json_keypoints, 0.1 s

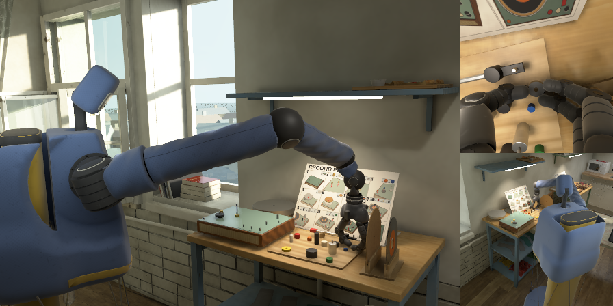R 968 -307 12, 0 0 -100, 21 -98 0, 19, tips 0 -24 159, 15 20 160, -15 15 160. Base. Camera -71 -1486 623, 41 90 -15, 91 -42 -3
{"arm": {"points": [967.6, -307.0, 132.1, 963.7, -288.3, 12.0, 972.0, -326.2, 12.2], "thumb": [0.0, -23.9, 158.6], "index": [15.2, 20.0, 159.6], "middle": [-15.2, 14.7, 160.0]}, "base": [0.0, 0.0, 0.000]}

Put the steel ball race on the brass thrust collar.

{"arm": {"points": [967.9, -307.6, 141.2, 965.8, -296.8, 21.2, 970.6, -318.9, 21.2], "thumb": [0.0, -18.9, 157.0], "index": [15.2, 17.2, 159.0], "middle": [-15.2, 13.3, 158.6]}}
